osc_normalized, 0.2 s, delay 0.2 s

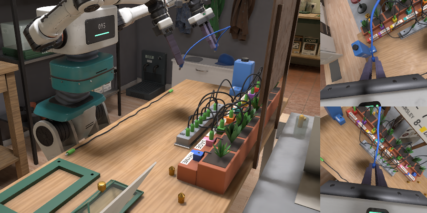R 493 16 1098, 45 7 -89, 51 -84 19, 12. L 520 379 1097, 50 7 -87, -31 -92 -25, 12. Base. Camera 943 -1114 1412, -39 84 -38, 90 43 2

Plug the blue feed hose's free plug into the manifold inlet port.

[0.098, 0.206, 0.018, 0.140, -0.120, -0.105, 1.00, 0.086, 0.036, 0.012, -0.135, -0.138, 0.141, 0.99, 0.000, 0.000, 0.000]
